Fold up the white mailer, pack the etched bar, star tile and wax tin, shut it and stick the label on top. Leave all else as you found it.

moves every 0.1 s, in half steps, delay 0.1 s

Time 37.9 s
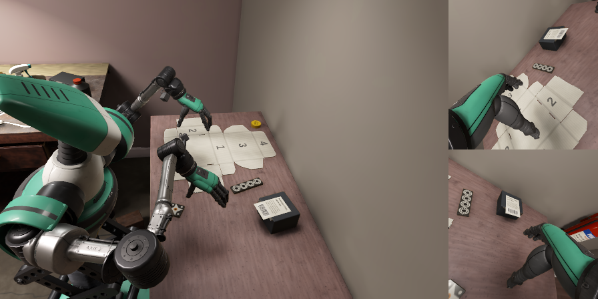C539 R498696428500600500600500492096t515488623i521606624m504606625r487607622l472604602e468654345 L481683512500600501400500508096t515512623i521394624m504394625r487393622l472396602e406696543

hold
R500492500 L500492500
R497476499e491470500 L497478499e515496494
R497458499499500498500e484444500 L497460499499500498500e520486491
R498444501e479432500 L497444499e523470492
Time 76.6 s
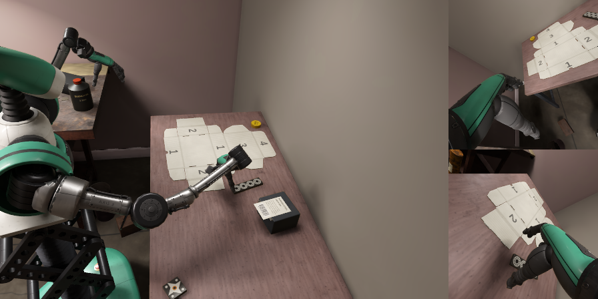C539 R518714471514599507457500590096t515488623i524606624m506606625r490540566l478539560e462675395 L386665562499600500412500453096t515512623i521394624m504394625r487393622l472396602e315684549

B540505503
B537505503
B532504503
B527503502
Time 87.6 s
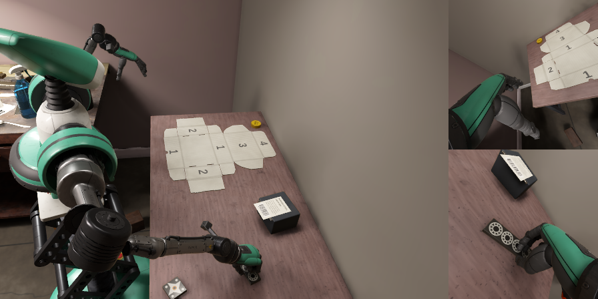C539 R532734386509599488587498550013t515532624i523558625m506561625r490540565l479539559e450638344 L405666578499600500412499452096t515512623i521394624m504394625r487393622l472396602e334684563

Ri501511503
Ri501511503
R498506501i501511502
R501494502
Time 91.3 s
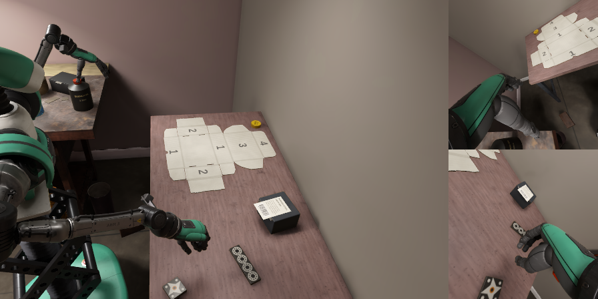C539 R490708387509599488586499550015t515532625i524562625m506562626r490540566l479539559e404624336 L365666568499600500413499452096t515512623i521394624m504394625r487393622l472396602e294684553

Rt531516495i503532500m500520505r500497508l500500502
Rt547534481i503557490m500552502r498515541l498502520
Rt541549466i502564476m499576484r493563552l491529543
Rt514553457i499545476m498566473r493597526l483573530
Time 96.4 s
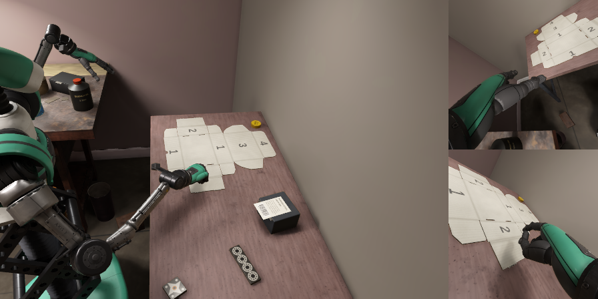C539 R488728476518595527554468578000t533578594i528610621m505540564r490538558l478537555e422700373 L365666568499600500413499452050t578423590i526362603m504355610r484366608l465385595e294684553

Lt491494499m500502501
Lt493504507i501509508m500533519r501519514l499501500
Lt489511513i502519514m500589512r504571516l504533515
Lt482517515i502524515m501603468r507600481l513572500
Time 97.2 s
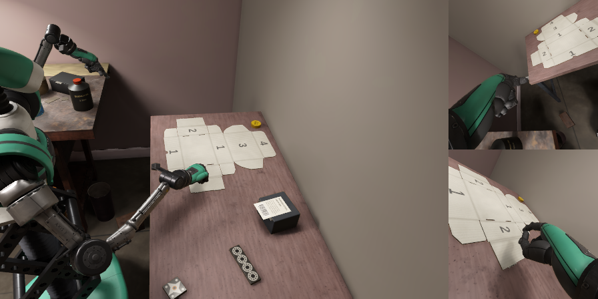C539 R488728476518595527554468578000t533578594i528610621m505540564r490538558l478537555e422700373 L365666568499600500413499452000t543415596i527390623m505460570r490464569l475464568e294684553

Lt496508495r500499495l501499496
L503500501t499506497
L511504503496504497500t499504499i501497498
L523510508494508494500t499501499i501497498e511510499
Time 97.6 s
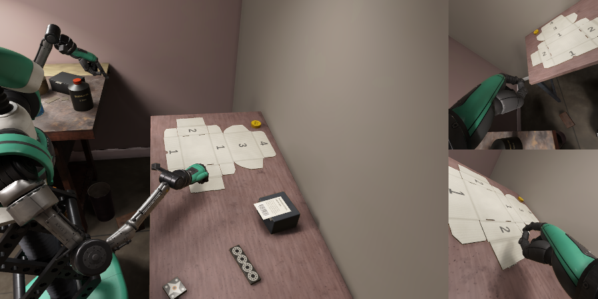C539 R488728476518595527554468578000t533578594i528610621m505540564r490538558l478537555e422700373 L365666568499600500413499452000t534421595i528393624m505460564r490462559l478463555e294684553

L538518511491514491500i501497498e520518498
L554526516487518489500i501497498e527520499
L571534518485522485500i501496497e533524498
L586542517484524484500i500496497e541528496
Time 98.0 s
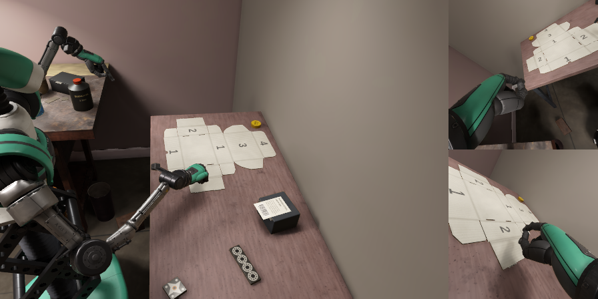C539 R488728476518595527554468578000t533578594i528610621m505540564r490538558l478537555e422700373 L373669570504600494409501460000t533422594i528394624m505460564r490462559l478463555e297687553

L601550514485526481500i500496497e549530494
L616558508486526478500i500496497e555532493
L627568499487528475500
L637574489489528476500
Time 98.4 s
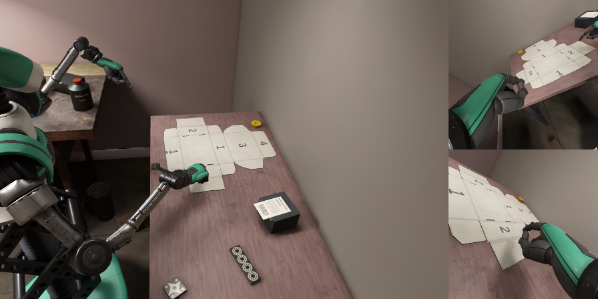C539 R488728476518595526554468578000t533578594i528610621m505540564r490538558l478537555e422700373 L393679572513597481403509476000t533422594i528394624m505460564r490462559l478463555e306692553

L645580478492526477500e572522490
L650584466498524479500e572516490
L646586455503522480500e573512488
L639586445507520483500e575510487
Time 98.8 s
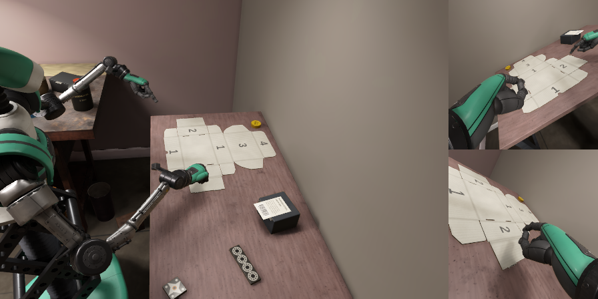C539 R488728476518595526554468578000t533578594i528610621m505540564r490538558l478537555e422700373 L422695568522593471403522494000t533422594i528394624m505460564r490462559l478463555e321696551

L630584441512518484500e572504486
L618582441516518487500e568500486
L601574443518516488500e563494486
L586568449522514490500e554492487
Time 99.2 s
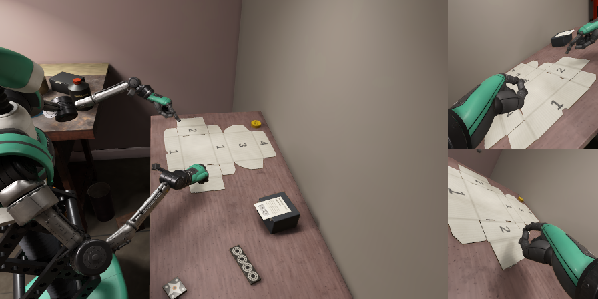C539 R488728476518595526554468578000t533578594i528610621m505540564r490538558l478537555e422700373 L449713558527593474405530510000t533422594i528394624m505460564r490462559l478463555e337697549

L572556456523510492500e548490488
L556548465521508493500e540492490
L542536473517508493500e529492491
L529526482513506495500e521494493
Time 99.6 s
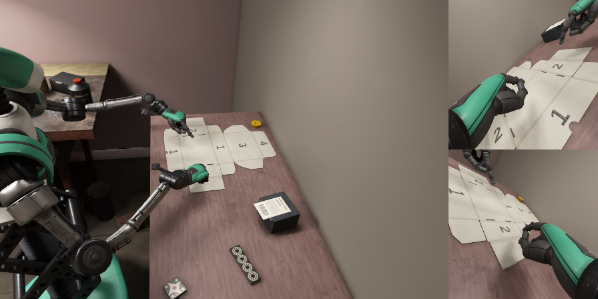C539 R488728476518595526554468578000t533578594i528610621m505540564r490538558l478537555e422700373 L464725549529594485408532522000t533422594i528394624m505460564r490462559l478463555e347695546

L518514490e513496495
L507506496504500498500
L502502499502500499500
hold
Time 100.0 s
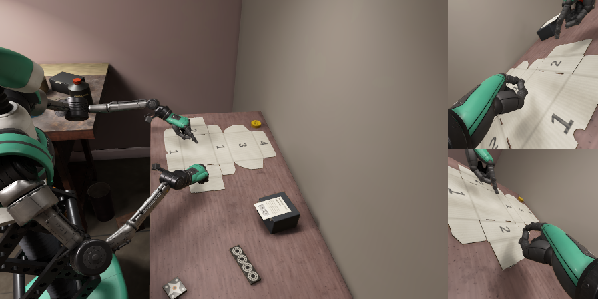C539 R488728476518595526554468578000t533578594i528610621m505540564r490538558l478537555e422700373 L468729547531595490409533527000t533422594i528394624m505460564r490462559l478463555e350694545

hold
R500526500502500499500 L497524499
R499554498 L496552497
R497570499 L496570497
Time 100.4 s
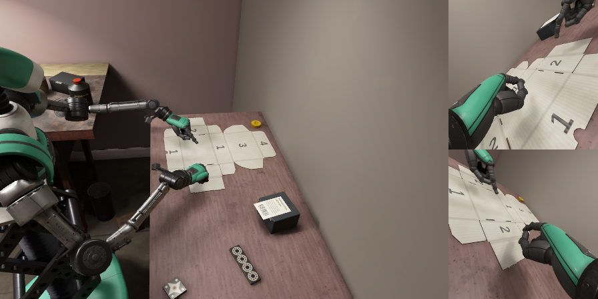C539 R488729476518595527554467578000t533578594i528610621m505540564r490538558l478537555e422701373 L468730547531594491409533527000t533422594i528394624m505460564r490462559l478463555e350694545

R497562499 L497562499
R496540502 L497540499
hold
R500500500 Li501497497
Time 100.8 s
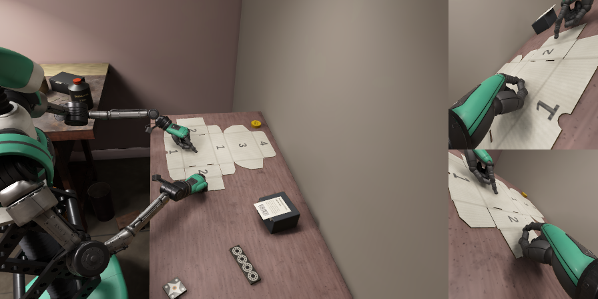C539 R487742475518595527554467578000t533578594i528610621m505540564r490538558l478537555e419704374 L468743547531595490409533527000t533422594i528393624m505460564r490462559l478463555e351698541

R499498498499500498500 Li501496497
hold
L500500500i500499499
R502500499
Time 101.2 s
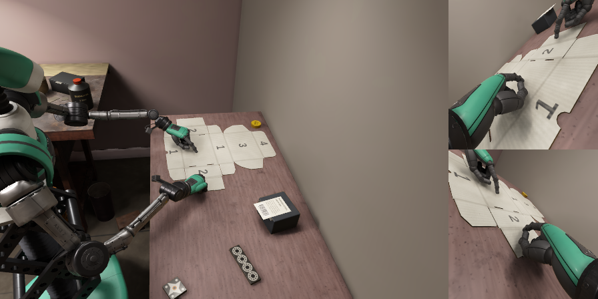C539 R487742475519594527553467578000t533578594i528610621m505540564r490538558l478537555e419704374 L468743547531595490409533527000t533422594i529390621m505460564r490462559l478463555e351698541

R500502500 L500502500
R500506500 L500504500
R500508500 L500506500
R500508500 L500508500
R498508501 L500510500
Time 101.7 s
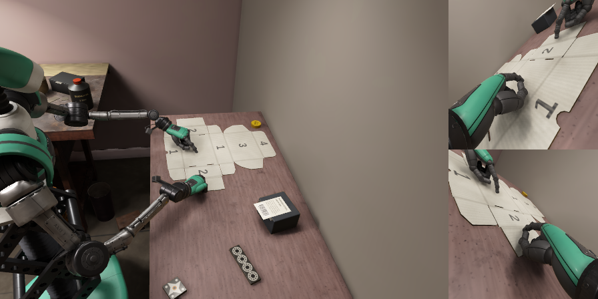C539 R488743475519594527553467578000t533578594i528610621m505540564r490538558l478537555e419704374 L468744547531594490409533527000t533422594i529390621m505460564r490462559l478463555e351698541

R498508501 L500510500
R500508500 Li500501501
R500510500 L500508500
R501510502i501498501 Li500503502
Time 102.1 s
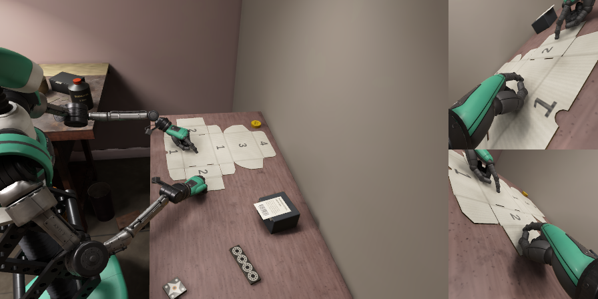C539 R487744475519594527553467578000t533578594i528611621m505540564r490538558l478537555e419704374 L468744547532594490410534527000t533422594i529388620m505460564r490462559l478463555e351698541

L500508500
L502510499
R500510500 Li500502501
Ri500497502 L502510499502500504500
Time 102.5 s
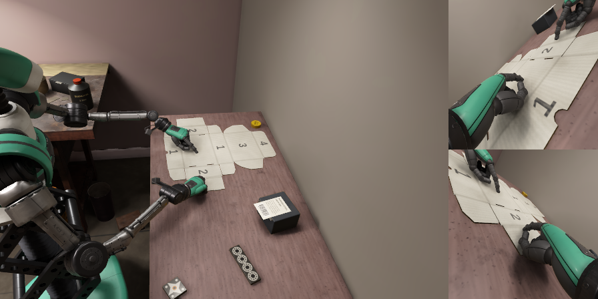C539 R487744475520594528553466578000t533578594i529611621m505540564r490538558l478537555e418704374 L467744547533594490410534527000t533422594i529388621m505460564r490462559l478463555e351699540

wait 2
Ri501497501 Li500504501
hold
Li501505501
Ri501496502 Li500507502
R499510494496498502500i500495502 L499510494i500508502
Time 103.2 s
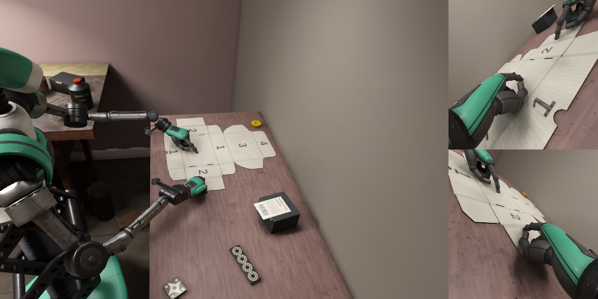C539 R487745475520594528553465577000t533578594i529612621m505540564r490538558l478537555e418705374 L467745547533594490410534527000t533422594i529387620m505460564r490462559l478463555e351699540

R495510487 L495510487i500507502
R490512473496496502500i500496501 L487510475i501507503
R486510462t499500500i500494502 L483510464i502507503
R484508454496496502500i500492503 L478510455
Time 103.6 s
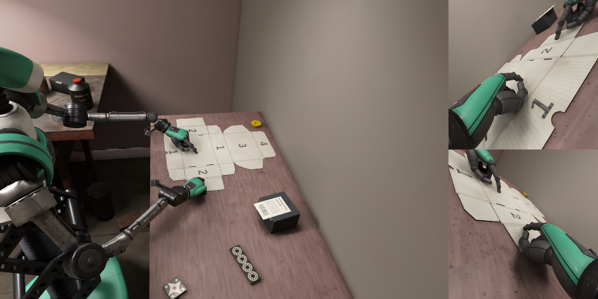C539 R486745473519594529552465578000t533579594i529614620m505540564r490538558l478537555e418704371 L467745545533594490410534526000t533422594i527388620m505460564r490462559l478463555e349700541

R481508453496494502500t499499501i500490503 L480510454i502509503
R484510454496494502500i499490504 L480510454
R484510454496494502500i499489504 L480512454500504504500i502509504
R483512452t500499501 L478512455i502509504
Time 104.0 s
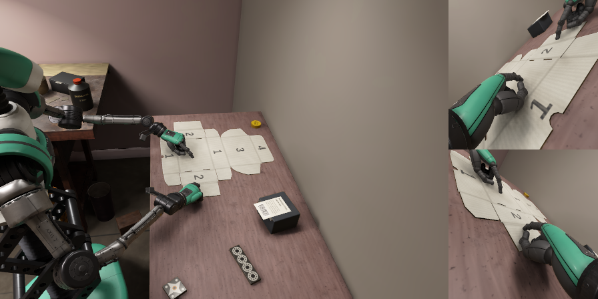C539 R483745465519594529549465580000t532579594i530613620m505540564r490538558l478537555e416700362 L463745536533594491410534526000t533422594i528388620m505460564r490462559l478463555e344702541

R481512453496494502500t500499502i498488504 L478512455i502510504
R481512453i498487504 L477510453
R483512452496494502500t500498502i498487504 L479512452502504504500i502511503
R482512450496494502500i498487504 L480512454
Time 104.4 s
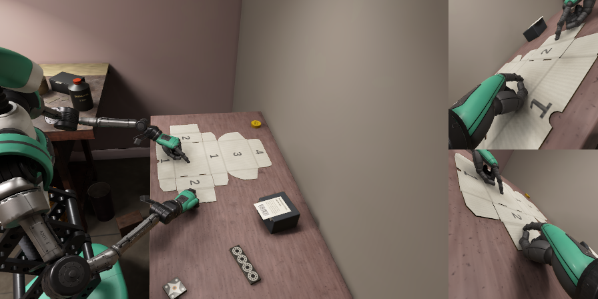C539 R479745456518594530546465581000t532578594i529613620m505540564r490538558l478537555e415693353 L459745528533594490410534527000t533422594i528388621m505460564r490462559l478463555e339704540

R482512450496494505500i498487504 L478512455i502511503
R481512453496494505500 L478512455
R483512452i499486504 L478512455
R482512450496496500500 L478512455
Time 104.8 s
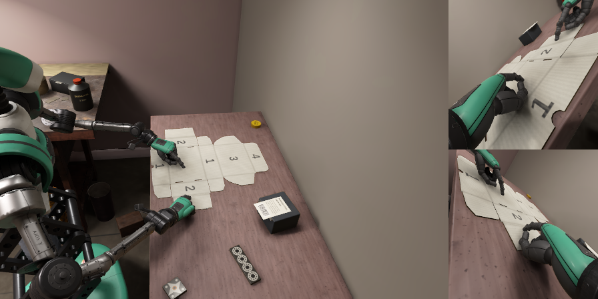C539 R476745447516594531543465583000t533578595i529612620m505540564r490538558l478537555e415684346 L456745519534594490410535528000t533422594i530389621m505460564r490462559l478463555e335707539

R482512450494494501500 L478512455501504506500
R482512450495494503500 L478512455
R484512450495494503500i498486505 L480512454i500511503
R483512448 L480512454
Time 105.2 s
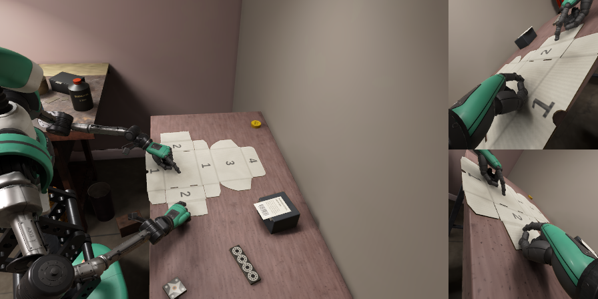C539 R472745439516594531541465584000t533577595i529611621m505540564r490538558l478537555e414673340 L452745511533594489411535528000t533422594i530390621m505460564r490462559l478463555e332709537

R482512446495496503500 L478510455
R483512443495496503500t501500500 L478512455i500510503
R482512442495494503500i498484504 L478512455
R481512444496494502500 L478510455503504505500
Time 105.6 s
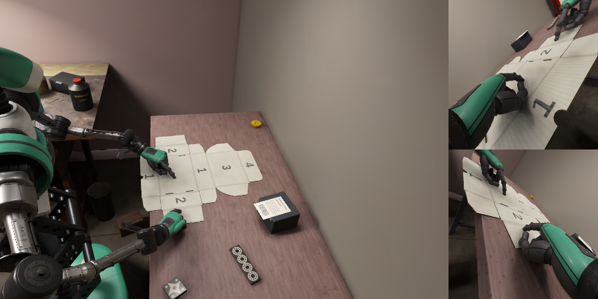C539 R469744430514594532538465586000t533577595i529612621m505540564r490538558l478537555e410668335 L448745502533594489411535528000t533422594i529390621m505460564r490462559l478463555e329712534

R482510446496494502500 L478512455
R482510446t499500500i497483505 L481512456
R481510449494496501500 L479510457
R482510450494494501500i497483505 L478510455
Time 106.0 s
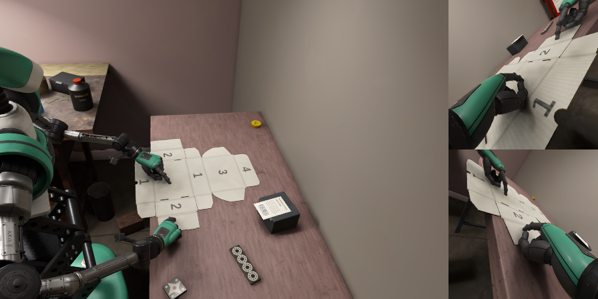C539 R465744421513594533534465587000t533578595i529611621m505540564r490538558l478537555e400670331 L444745494533594489411535530000t533422594i529390621m505460564r490462559l478463555e327714530

R482510450i498482505 L479510457502502504500
R482510450495496503500 L481510456
R481510451495494503500i498482505 L481510456
R481510453 L479510457
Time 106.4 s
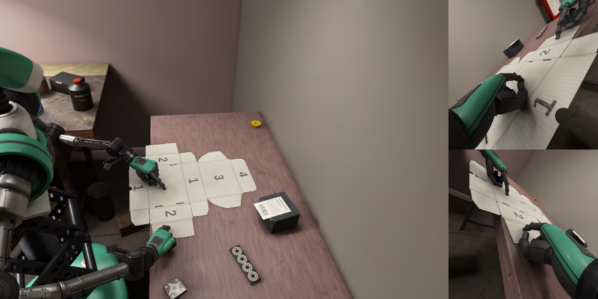C539 R461744413512594533532465588000t533578595i529611621m505540564r490538558l478537555e390672329 L440745485533594489411535530000t533422594i529391621m505460564r490462559l478463555e324717526

R482510455496494500500 L481510460i500509503
R487510464 L486510469
R492510473i498482504 L490510478503502505500
R496510484495498503500 L493510488i499508503
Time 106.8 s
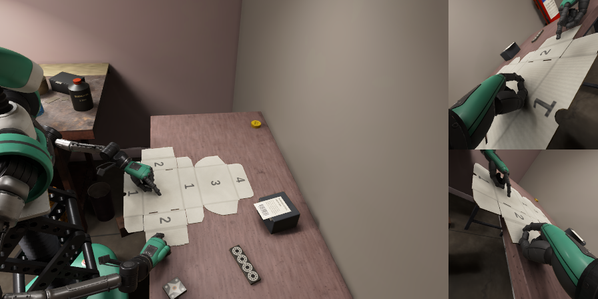C539 R458744405511594534528465589000t533578595i528610621m505540564r490538558l478537555e382674328 L437745478533594489411535530000t533422594i529391621m505460564r490462559l478463555e322719521

Ri499483504
hold
R499512494
hold
Re491516505
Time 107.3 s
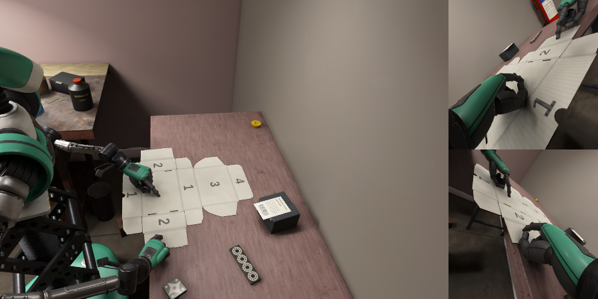C539 R458744404511594533528465589000t533578595i528609621m505540564r490538558l478537555e382674328 L436745476532594489411534531000t533422594i528390622m505460564r490462559l478463555e322719520

Re475542513
Ri499484504e467558523
R498512496e466564530
R498512496496500502500e467566536
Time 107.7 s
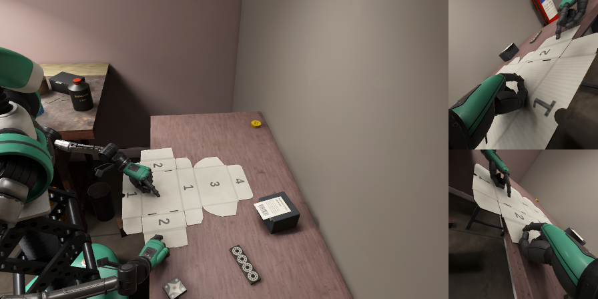C539 R458744403511594533528465589000t533578595i528609621m505540564r490538558l478537555e377682330 L436745476533594489411534531000t533422594i528390622m505460564r490462559l478463555e322719520

Re469570544 Li501509503
R496512497e475562546
Re487538530
Ri500485505 Li501508502
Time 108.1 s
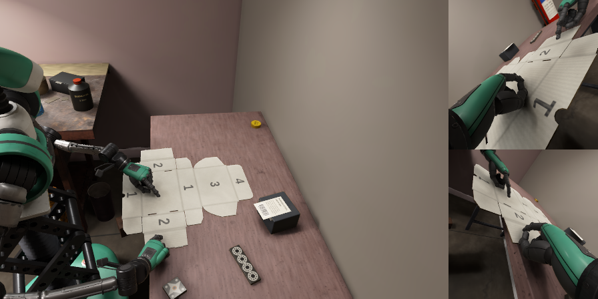C539 R458744403511593534528465589000t533578595i528609621m505540564r490538558l478537555e370696339 L436745476533594489411534531000t533422594i529390622m505460564r490462559l478463555e322719520

hold
Li500508502
R499512498i501486504
Ri500484504
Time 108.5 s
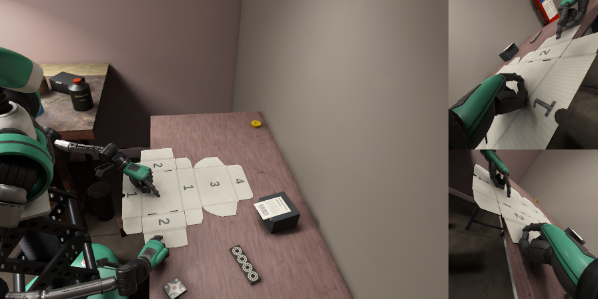C539 R458743403511593534528464589000t533578595i529610622m505540564r490538558l478537555e369698341 L436745476532594489411534531000t533422594i529390621m505460564r490462559l478463555e322719520

R499510498
Ri500485504
Ri500487503
R496508497
L499512498
R492508498
R489510497i501488503 L497510499
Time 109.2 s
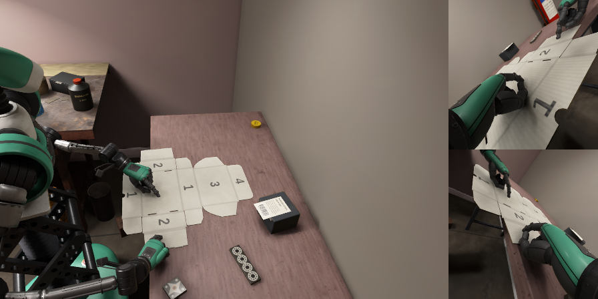C539 R458743403511594533528465589000t533578595i528608622m505540564r490538558l478537555e369697340 L436745476532594489411534531000t533422594i529390621m505460564r490462559l478463555e322719520

R486510496
R484508495
R485508497i501489503
R487508498
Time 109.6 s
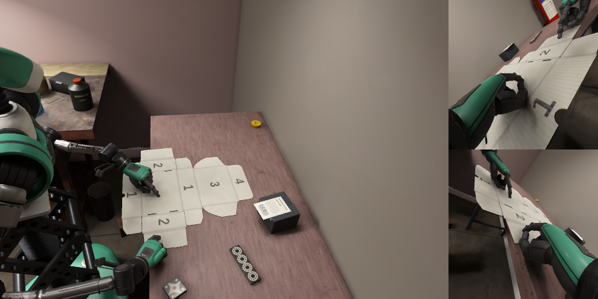C539 R456743403511594533529465589000t533578595i528608622m505540564r490538558l478537555e367697340 L436745476533594489411534531000t533422594i529390621m505460564r490462559l478463555e322719520

R492508498i502490503 L498512501i501507503
hold
hold
hold
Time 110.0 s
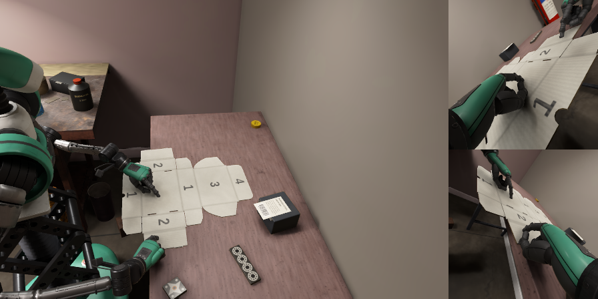C539 R455743402511594533529465589000t533578595i528609622m505540564r490538558l478537555e366697340 L436745477533594489411535531000t533422594i529390621m505460564r490462559l478463555e322719521

Ri502490502
R497510499495498503500i502491502 Li500507502
R497514499492496502500
R497512499488496504500i502490503
R498512501485496506500
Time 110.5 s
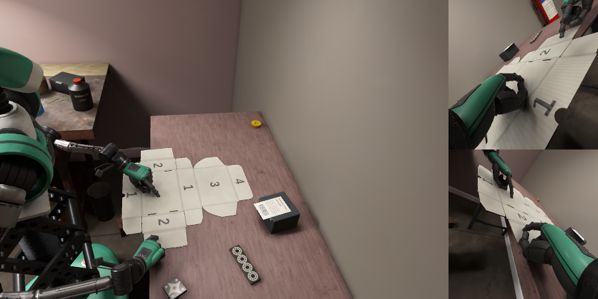C539 R455743402511594532528466590000t533578595i529610621m505540564r490538558l478537555e366697340 L436746477533594489411535531000t533422594i529390621m505460564r490462559l478463555e322719521

R498512501482496505500 Li500508503
R496514502481496506500
R494516501482496505500
R491518500484496504500
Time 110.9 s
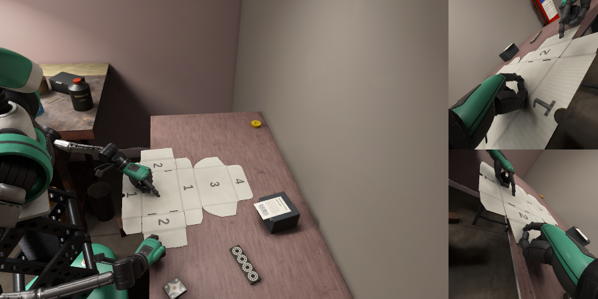C539 R454743402508596525528474592000t533578595i529611621m505540564r490538558l478537555e369694338 L436745476533594489411535531000t533422594i529390621m505460564r490462559l478463555e322719521

R488520499487498505500
R486520499i503487505 Li500508502
R481520499488496504500
R480520497i504485505
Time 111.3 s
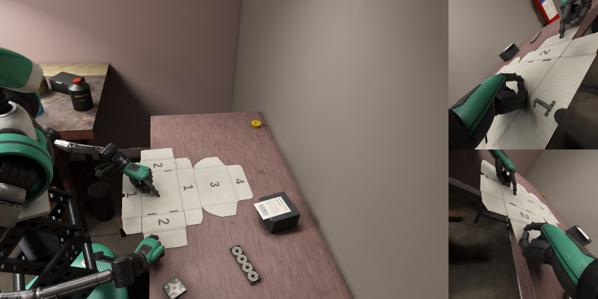C539 R453743401507597523529475592000t533578595i527613620m505540564r490538558l478537555e369693337 L436745476533594489411535531000t533422594i529390621m505460564r490462559l478463555e322719521

R481520499
R484520500i505481506
Ri505480506
Ri505479507
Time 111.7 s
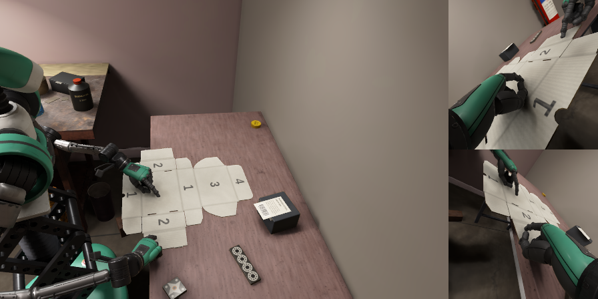C539 R452743401508597523529476593000t533578595i526616619m505540564r490538558l478537555e367693337 L436746477533594489411535531000t533422594i529390621m505460564r490462559l478463555e322719521

Ri505478507 Li500508503
Ri506477507
Ri506476507
R490518499i506475507
R490514499i506474506
R492510498i506474506
R494506497i504475506
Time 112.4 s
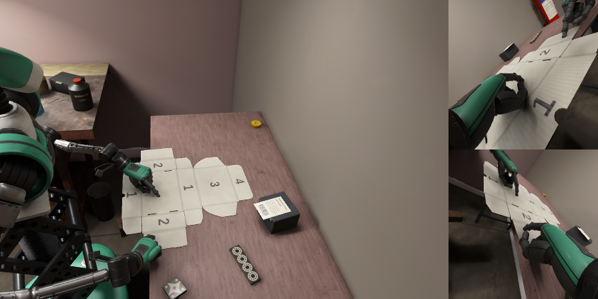C539 R451742402507597523529476593000t533578595i530612621m505540564r490538558l478537555e366693337 L436746477533594489411535531000t533422594i529390621m505460564r490462559l478463555e322719521

R494500497i502477505
R496490497 Li499509503
R511484499492500502500i498482503
R528478501494504501500i496484502
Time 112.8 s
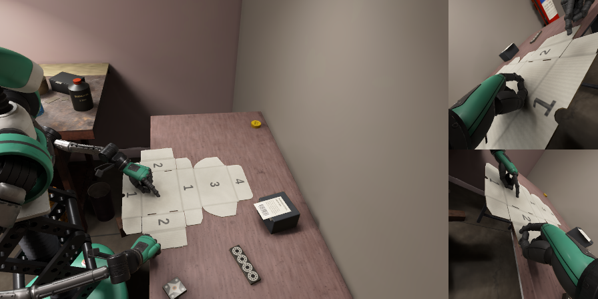C539 R450740401506598521528478594000t533578595i535597624m505540564r490538558l478537555e367692336 L436746477533594489411535531000t533422594i529390621m505460564r490462559l478463555e322719521

R553480505494508501500i496490502
R574486510494512501500i500508499
R586492515495514503500i499512499
R588494516496514502500t500501499i498513498e584486500
